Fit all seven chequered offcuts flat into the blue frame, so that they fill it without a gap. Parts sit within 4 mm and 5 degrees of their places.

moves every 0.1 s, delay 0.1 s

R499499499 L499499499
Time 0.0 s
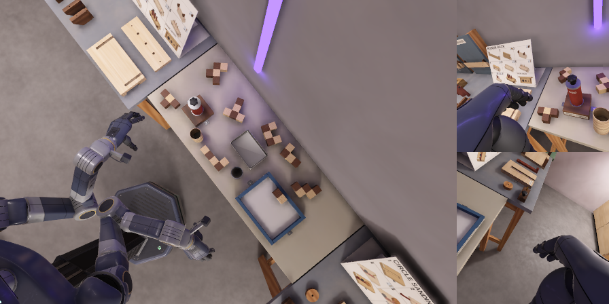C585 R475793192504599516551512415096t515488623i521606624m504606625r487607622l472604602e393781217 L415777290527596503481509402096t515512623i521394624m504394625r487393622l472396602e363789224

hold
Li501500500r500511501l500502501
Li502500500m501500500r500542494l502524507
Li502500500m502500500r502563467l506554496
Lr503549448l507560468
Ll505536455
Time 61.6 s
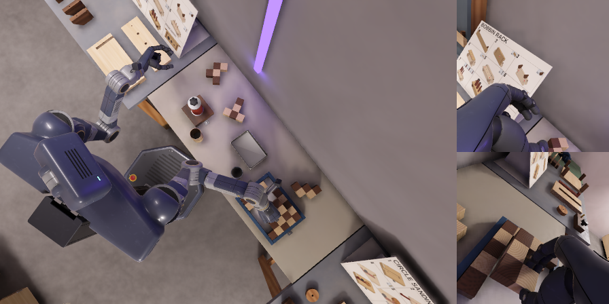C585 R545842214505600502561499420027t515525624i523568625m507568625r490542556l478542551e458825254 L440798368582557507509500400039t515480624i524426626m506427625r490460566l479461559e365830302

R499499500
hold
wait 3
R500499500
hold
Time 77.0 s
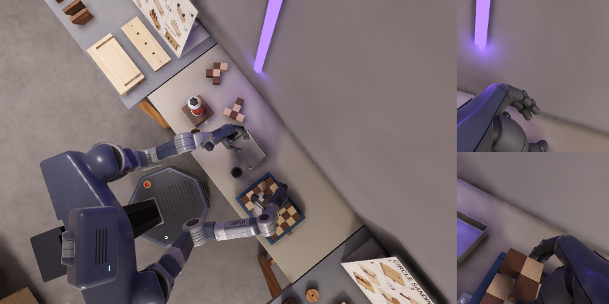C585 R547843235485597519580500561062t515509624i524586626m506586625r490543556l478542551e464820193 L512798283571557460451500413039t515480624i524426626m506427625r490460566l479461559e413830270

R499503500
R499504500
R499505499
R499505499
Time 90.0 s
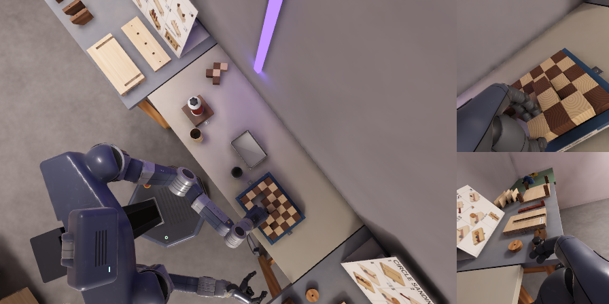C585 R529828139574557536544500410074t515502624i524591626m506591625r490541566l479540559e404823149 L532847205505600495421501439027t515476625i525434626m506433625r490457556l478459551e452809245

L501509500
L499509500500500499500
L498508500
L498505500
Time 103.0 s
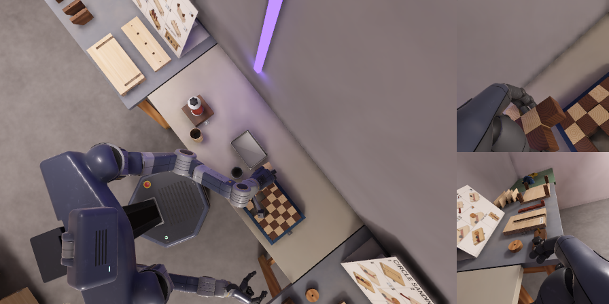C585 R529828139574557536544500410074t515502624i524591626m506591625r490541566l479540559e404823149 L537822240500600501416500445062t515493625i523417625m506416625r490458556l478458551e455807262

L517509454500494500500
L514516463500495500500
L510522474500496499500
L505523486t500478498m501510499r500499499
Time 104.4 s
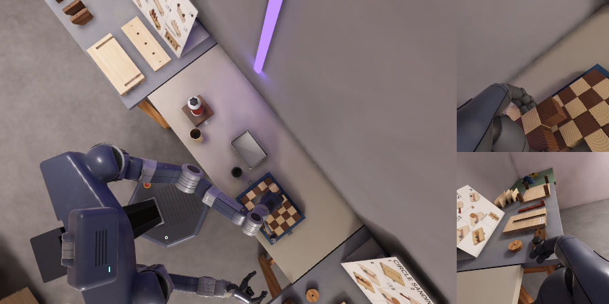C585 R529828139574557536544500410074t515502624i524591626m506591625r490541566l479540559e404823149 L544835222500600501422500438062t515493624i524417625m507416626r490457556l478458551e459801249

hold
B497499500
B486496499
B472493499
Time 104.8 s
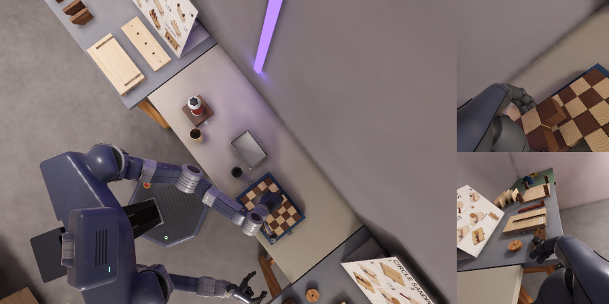C585 R528829139573558536544500410074t515502624i524591626m506591625r490541566l479540559e402823148 L543836221499600501422500438062t515493624i523417625m506416626r490457556l478458551e457801247

R495498498500500500500 B465492499
B469493499
B482495499
R504501504 Lt503478498
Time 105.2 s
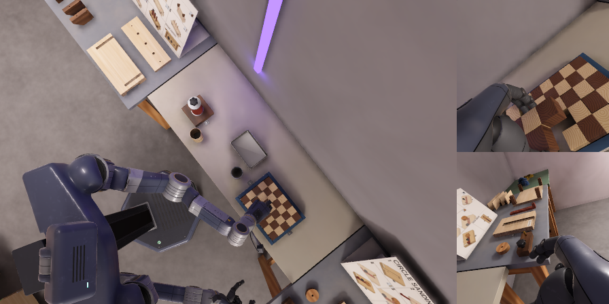C585 R515828129574557536543500410074t515502624i524591626m506591625r490541566l479540559e392823141 L530834212501600501421502438062t515493624i523417625m506416626r490457555l478458551e447801240

hold
hold
hold
hold
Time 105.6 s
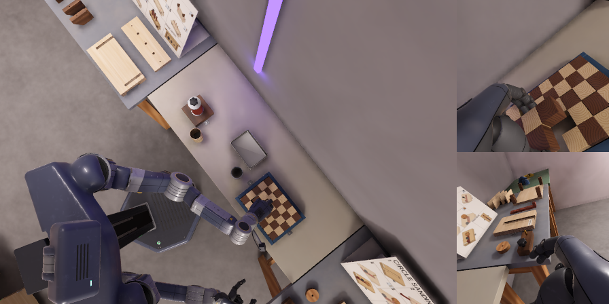C585 R518829131573558536544500410074t515502624i524591626m506591625r490541566l479540559e393823141 L533836214499600501421500438062t516493624i523416625m506416625r490457555l478458551e448801240

hold
hold
Lt500478498
hold
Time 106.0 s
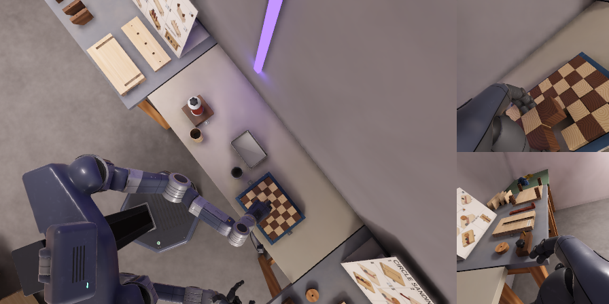C585 R517828130574558536543500410074t515502624i524591626m506591625r490541566l479540559e392823141 L532835213500600501421500438062t516493624i523416625m506416625r490457555l478458551e447801240

hold
L498504499
L498513499
L498517500500501500500
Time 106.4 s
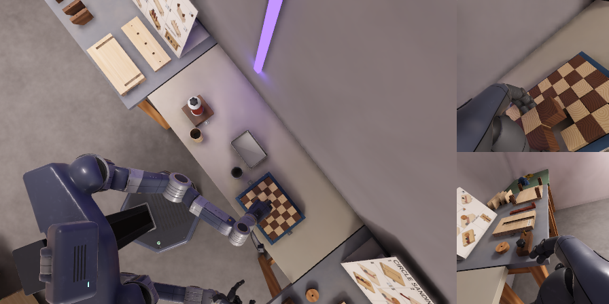C585 R517828130574558536544500410074t515502624i524591626m506591625r490541566l479540559e392823141 L532838213500600501421500438062t516493624i523417625m506416625r490457555l478458551e447802240

L499515500
L499510501
hold
hold
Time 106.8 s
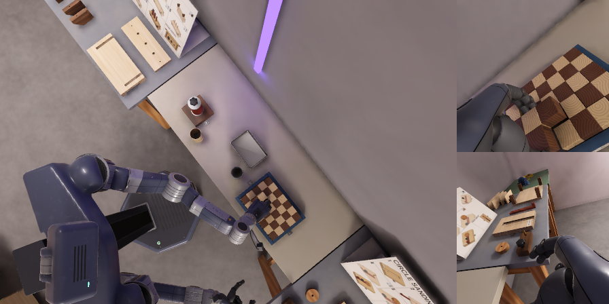C585 R517828130573558536544500410074t515502624i524591626m506591625r490541566l479540559e392823141 L532843213500600501421500439062t515493624i523417625m506416625r490457555l478458551e446803240

hold
L499500500500499501500
L500501500501499501500
L499502499
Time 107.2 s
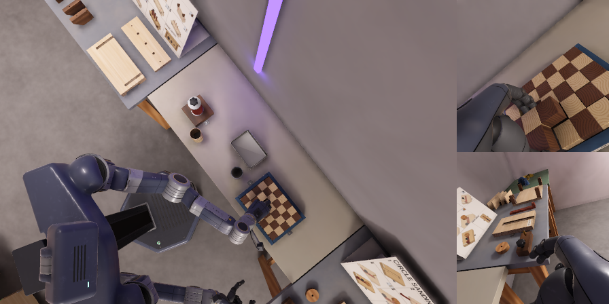C585 R517828130574558536544500410074t515502624i524591626m506591625r490541566l479540559e392823141 L533843213499600501421500438062t515493624i523417625m506416625r490457555l478458551e446802239

L499503500
L500502500
L501502500
L498501501
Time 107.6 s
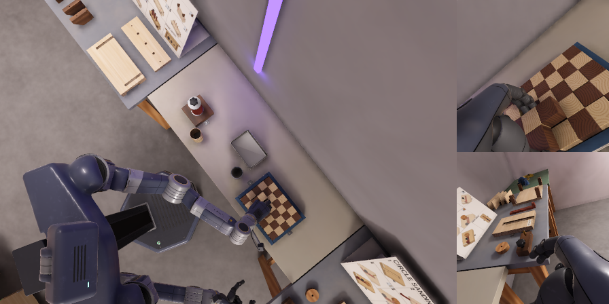C585 R517828130574558536544500410074t515502624i524591626m506591625r490541566l479540559e392823141 L533845212499600502421500438062t515493624i523417625m506416625r490457555l478458551e447802239

L494501501
L496504501
L500506501
L501505500
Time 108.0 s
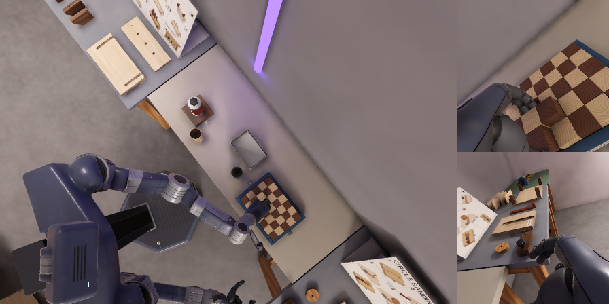C585 R517828130574558536544500410074t515502624i524591626m506591625r490541566l479540559e392823141 L532847213499600502421500438062t515493624i523416625m506416625r490457555l478458551e446803239

L500503500
L499502500
L499502501
hold
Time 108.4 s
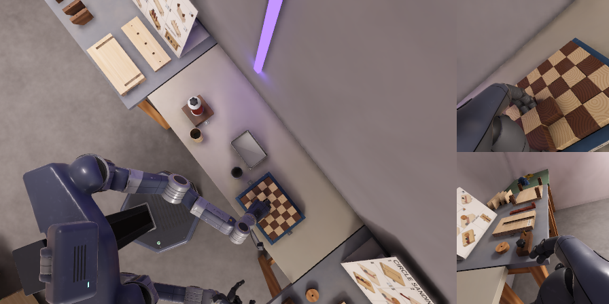C585 R517828130574558536544500410074t515502624i524591626m506591625r490541566l479540559e392823141 L533848212499600502421500438062t515493624i523416625m506416625r490457555l478458551e446803239

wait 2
Lt500489500i500506500m500505500
Lt500501500i500501500m500501500
Lt500501500i500498500m500499500
Lt500502500i500497500m500497500
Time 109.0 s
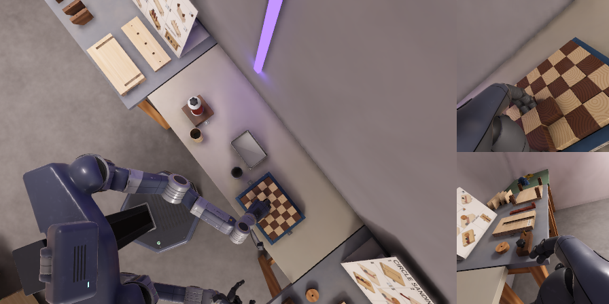C585 R517828130574558536544500410074t515502624i524591626m506591625r490541566l479540559e392823141 L533849213499600502421500438065t515495624i524416625m506416626r490457555l478458551e446803239

Lt500503500i500496500m500496500
L498500500t500502500i500495500m500494500r500501502l500501501
Lr500502506l501502505
Lr500501504l500502504
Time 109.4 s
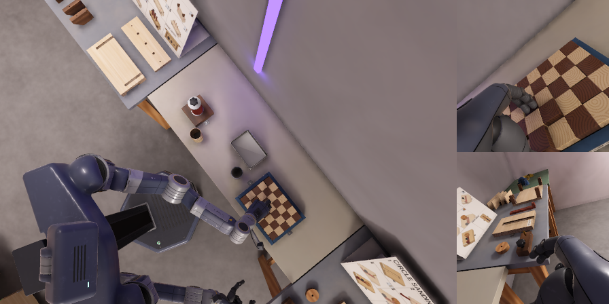C585 R517828130574558536544500410074t515502624i524591626m506591625r490541566l479540559e392823141 L533848212499600502421500438071t515497624i524411625m506411626r490457556l478458551e446803239

L499496501r500501506l501501506
L499490501r500501505
L499484501r500501505l501501504
L499481501r500500502l500500502
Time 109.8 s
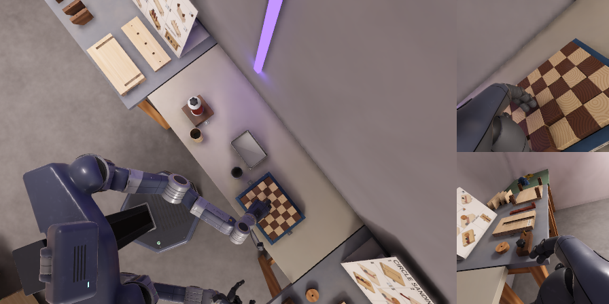C585 R517828130574558536544500410074t515502624i524591626m506591625r490541566l479540559e392823141 L533846213499600502421500438073t515497624i524410625m506409626r490460564l479460558e446802239

L499484501r500500501l500500501
L499492500
hold
hold
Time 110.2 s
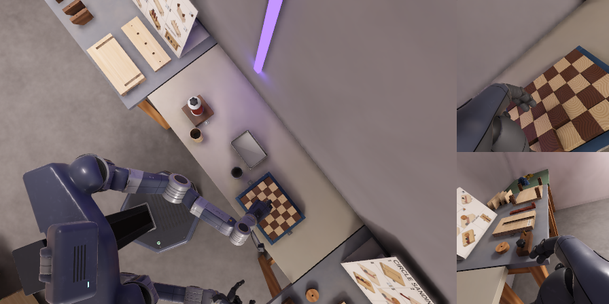C585 R517828130574558536544500410074t515502624i524591626m506591625r490541566l479540559e392823141 L533841213499600502421500438073t515497624i524410625m506409626r490460566l479461560e447801239

hold
L508505510
L515511519
L511512515
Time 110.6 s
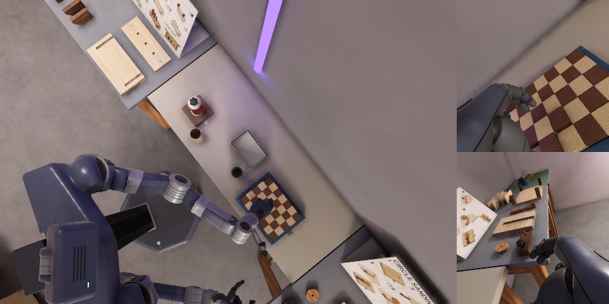C585 R517828130574558536543500410074t515502624i524591626m506591625r490541566l479540559e392823141 L536844216499600502421500438073t515497624i524410625m506409626r490460566l479461560e448800240

L503510506
L499508501
L498507500
L498507500
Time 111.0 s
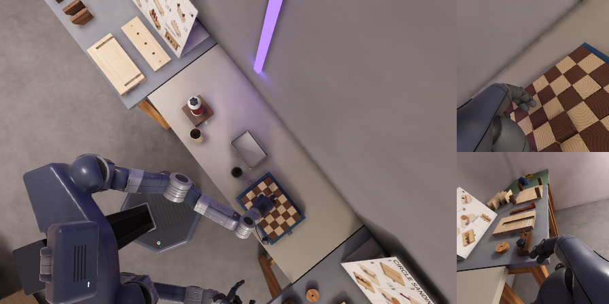C585 R517828130574558536544500410074t515502624i524591626m506591625r490541566l479540559e392823141 L538847218499600502421500438073t514497624i524410625m506409626r490460566l479461560e448800240

L498509501
L498510501
L498506501
L498495500500500500500
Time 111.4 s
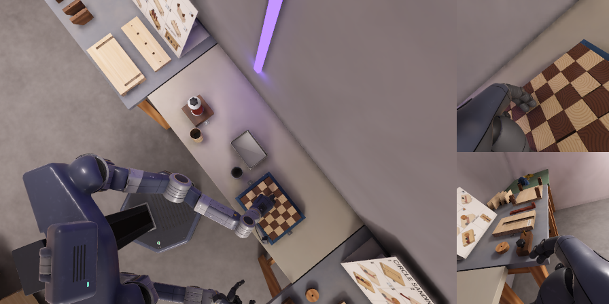C585 R517828130573558536544500410074t515502624i524591626m506591625r490541566l479540559e392823141 L538849218499600502421500438073t515497624i524410625m506409625r490460566l479461560e448800239

L498488500
L499481501
L499479501
L499486501
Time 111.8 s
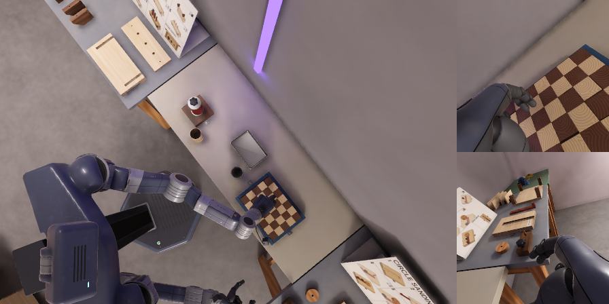C585 R517828130574558536544500410074t515502624i524591626m506591625r490541566l479540559e392823141 L537843218498600501421500438073t515497624i524410625m506409626r490460566l479461560e448799240

L499494500
hold
hold
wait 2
L497488502499499499500
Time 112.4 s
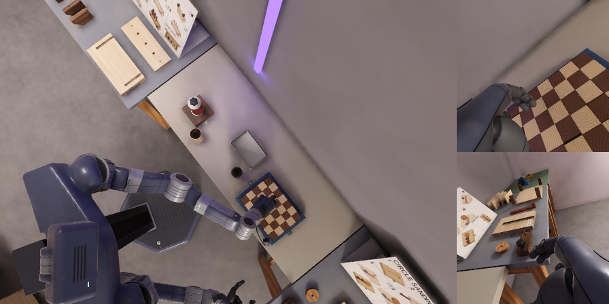C585 R517828130574558536544500410074t515502624i524591626m506591625r490541566l479540559e392823141 L537841218498600501421499438073t515497624i524410625m506409626r490460566l479461560e449799240

L495476504497498497500
L490468509492496493500
L483466514486494489500
L477470518483492485500
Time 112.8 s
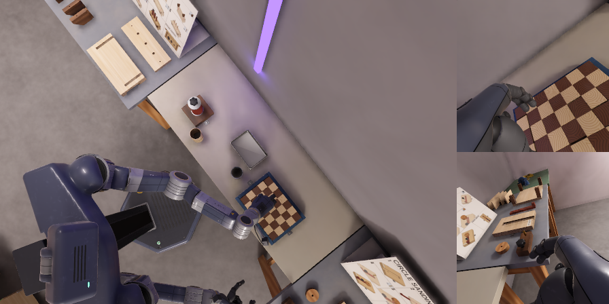C585 R517828130573558536544500410074t515502624i524591626m506591625r490541566l479540559e392823141 L535831220506600493424500435073t515497624i524410625m506409626r490460566l479461560e445805246

L475476520482490482500
L474479520482490481500
L474480520482490481500
L475482519483490481500
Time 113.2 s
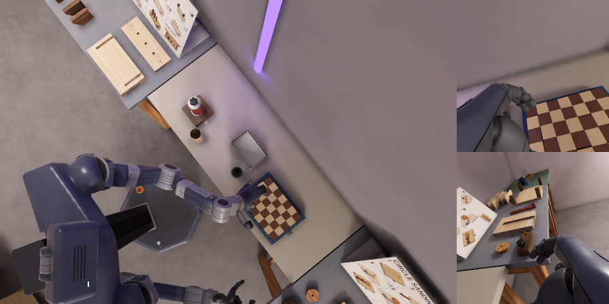C585 R517828130573558536544500410074t515502624i524591626m506591625r490541566l479540559e392823141 L526820227535589470434500425073t515497624i524410625m506409626r490460566l479461560e429820252

L476483518485491480500
L478485516487492482500
L481487513489493485500
L486490510492494488500
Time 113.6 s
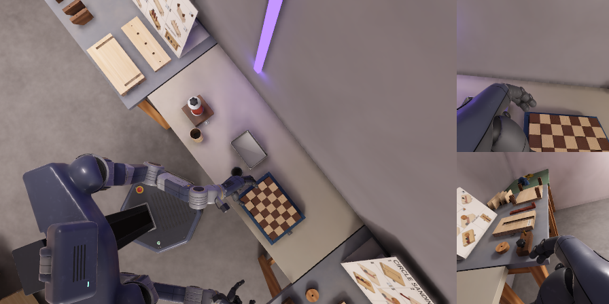C585 R517828130574558536544500410074t515502624i524591626m506591625r490541566l479540559e392823141 L517812234561568459445500417073t515497624i524410625m506409626r490460566l479461560e411828254

L490493507494496491500
L495496503497498495500
L498498501499499498500
hold
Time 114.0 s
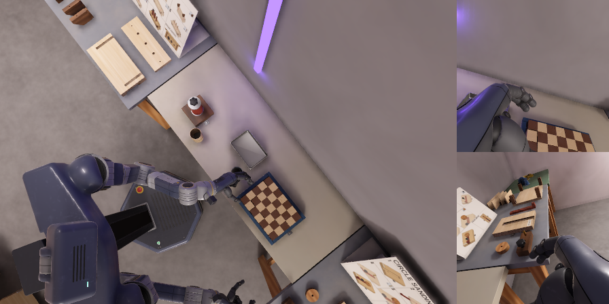C585 R517828130574558536544500410074t515502624i524591626m506591625r490541566l479540559e392823141 L514809236571557458449500414073t515497624i524410625m506409626r490460566l479461560e406829254

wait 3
L499500500
hold
L499500499
hold
hold
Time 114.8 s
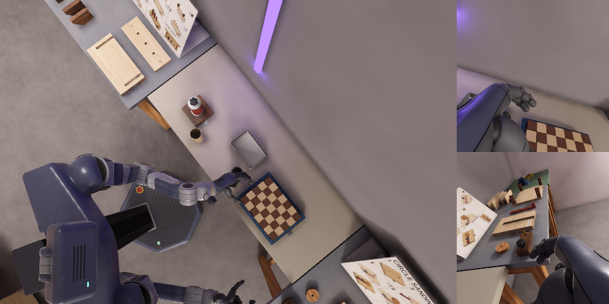C585 R517828130574558536544500410074t515502624i524591626m506591625r490541566l479540559e392823141 L514809236571557458449500414073t515497624i524410625m506409626r490460566l479461560e406829254

hold
hold
hold
hold
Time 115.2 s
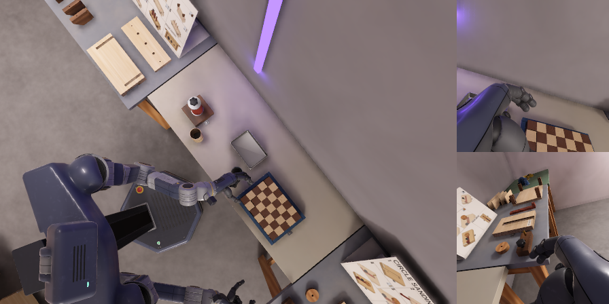C585 R517828130574558536544500410074t515502624i524591626m506591625r490541566l479540559e392823141 L514809236571557458449500414073t515497624i524410625m506409626r490460566l479461560e406829254

hold
hold
hold
hold
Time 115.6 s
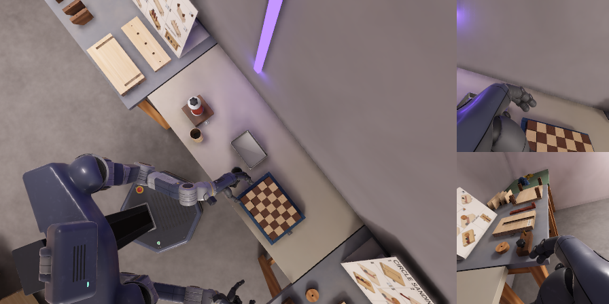C585 R517828130574558536544500410074t515502624i524591626m506591625r490541566l479540559e392823141 L514809236571557458449500414073t515497624i524410625m506409626r490460566l479461560e406829254

done
